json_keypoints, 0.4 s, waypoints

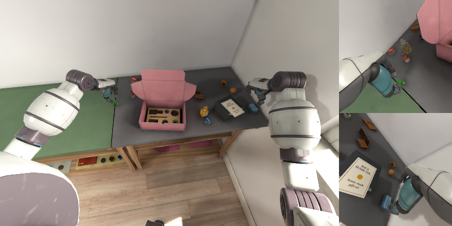R 778 -304 119, 14 -26 -96, 88 48 0, 47, tips 22 12 153, 22 104 154, 8 55 93. L 622 501 68, 0 1 -100, -100 5 0, 14, tips 22 -32 152, 24 -78 153, 8 -54 91. Base. Camera 114 18 711, 59 15 -79, 25 -97 0
{"right": {"points": [761.3, -273.4, 233.9, 748.7, -320.0, 119.0, 807.7, -288.0, 119.2], "thumb": [21.7, 11.6, 153.2], "index": [21.7, 103.9, 154.4], "middle": [8.4, 54.5, 92.9]}, "left": {"points": [621.2, 500.4, 187.8, 604.7, 501.9, 67.8, 638.5, 500.3, 67.9], "thumb": [22.2, -31.9, 151.9], "index": [23.6, -78.2, 152.8], "middle": [8.2, -54.2, 91.1]}, "base": [0.0, 0.0, 0.000]}

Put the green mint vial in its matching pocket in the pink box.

{"right": {"points": [776.3, -303.8, 171.5, 771.2, -356.9, 58.8, 827.2, -319.2, 58.7], "thumb": [21.6, 11.5, 153.2], "index": [21.8, 104.2, 154.4], "middle": [8.4, 54.5, 93.8]}, "left": {"points": [621.1, 500.3, 186.8, 601.0, 502.1, 66.8, 642.2, 500.2, 66.9], "thumb": [21.2, -28.9, 152.9], "index": [22.6, -87.2, 154.9], "middle": [8.2, -54.3, 93.6]}}
